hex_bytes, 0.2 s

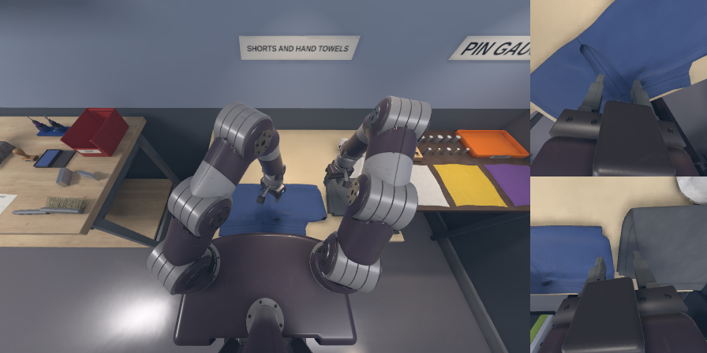R 309 708 410, 1 100 0, 99 -1 16, 50. L 32 709 343, 1 100 5, 74 2 -68, 50. Base. Head 0 58. Camera 1622, 0 85 53, 100 0 0

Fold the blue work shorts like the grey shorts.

84A79483881581E85B77685293683A82583B653791800800800800800
